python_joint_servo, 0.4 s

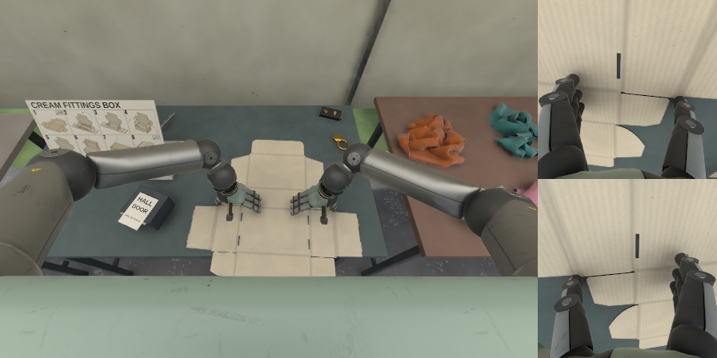R joints 42 36 -73 89 -65 -33 38, 456 -160 822, 5 10 -99, 2 99 11, 126, tips 0 -77 145, 23 74 147, 0 74 147, -23 74 147. L joints 57 29 -95 85 -58 -27 46, 472 111 819, 8 -8 -99, 6 100 -7, 126, tips 0 78 144, 23 -74 147, 0 -74 147, -23 -74 147. Torso joints 903. Base. Head 0 60. Camera 121 -1 1612, 50 0 -87, 0 -100 0
right.servo_j([0.735, 0.635, -1.273, 1.545, -1.141, -0.583, 0.655])
right.gripper.move(0.126)
right.move_thumb(0.000, -0.077, 0.145)
right.move_index(0.023, 0.074, 0.147)
right.move_middle(0.000, 0.074, 0.147)
right.move_ring(-0.023, 0.074, 0.147)
left.servo_j([0.991, 0.501, -1.660, 1.488, -1.014, -0.479, 0.795])
left.gripper.move(0.126)
left.move_thumb(0.000, 0.078, 0.144)
left.move_index(0.023, -0.074, 0.147)
left.move_middle(0.000, -0.074, 0.147)
left.move_ring(-0.023, -0.074, 0.147)
torso.move(0.903)
base.move(0.000, 0.000, 0.000)
head.move(0.001, 1.048)

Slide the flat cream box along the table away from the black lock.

right.servo_j([0.686, 0.674, -1.274, 1.630, -1.142, -0.578, 0.686])
right.gripper.move(0.117)
right.move_thumb(0.000, -0.068, 0.148)
left.servo_j([0.942, 0.554, -1.645, 1.570, -1.030, -0.462, 0.862])
left.gripper.move(0.116)
left.move_thumb(0.000, 0.062, 0.150)
torso.move(0.902)
